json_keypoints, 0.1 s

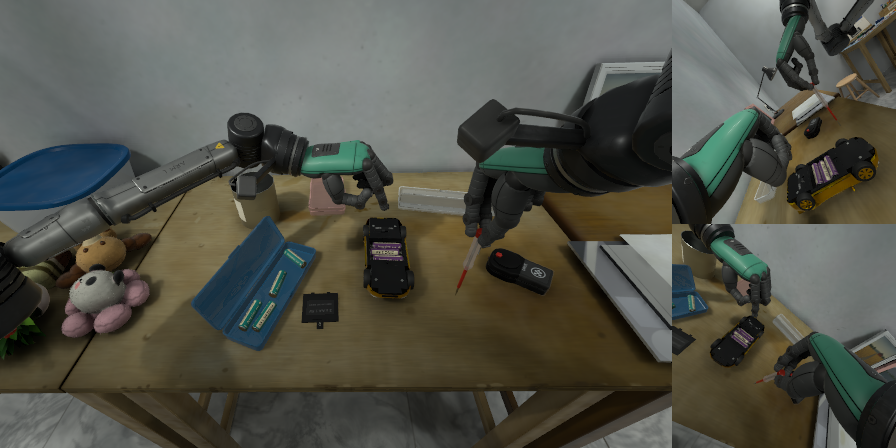R 492 -141 169, 1 0 -100, 99 11 1, 3, tips 15 38 124, 24 56 126, 5 56 125, -10 43 56, -22 42 51. L 598 -25 122, 0 -59 -81, 3 81 -59, 0, tips 25 -49 84, 16 -53 126, 6 -44 76, -10 -40 69, -23 -39 66. Base. Head 5 25. Camera 224 7 416, 74 7 -67, 8 -100 -2
{"right": {"points": [491.1, -141.5, 288.9, 480.6, -142.6, 168.9, 503.0, -140.2, 169.0], "thumb": [14.6, 38.4, 124.4], "index": [23.7, 55.6, 125.9], "middle": [5.5, 56.3, 125.2], "ring": [-10.3, 42.7, 56.2], "little": [-21.9, 41.9, 51.3]}, "left": {"points": [598.4, 46.5, 219.2, 598.3, -16.5, 116.5, 597.8, -32.6, 128.4], "thumb": [25.1, -48.6, 84.1], "index": [16.4, -53.1, 125.9], "middle": [6.0, -43.7, 76.5], "ring": [-9.8, -40.1, 68.6], "little": [-23.0, -38.9, 65.9]}, "base": [0.0, 0.0, 0.000], "head": [0.081, 0.429]}

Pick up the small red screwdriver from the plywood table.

{"right": {"points": [491.0, -141.5, 289.0, 481.8, -142.5, 169.0, 501.7, -140.3, 169.1], "thumb": [16.5, 49.6, 120.5], "index": [22.0, 47.9, 123.1], "middle": [5.4, 51.6, 123.1], "ring": [-10.6, 42.2, 55.7], "little": [-21.2, 41.0, 52.0]}, "left": {"points": [598.4, 46.4, 219.2, 598.3, -16.6, 116.6, 597.8, -32.7, 128.4], "thumb": [22.1, -46.6, 81.1], "index": [16.4, -51.1, 124.9], "middle": [5.9, -43.3, 75.3], "ring": [-9.4, -39.9, 66.1], "little": [-22.0, -38.9, 59.9]}, "base": [0.0, 0.1, 0.000], "head": [0.078, 0.429]}
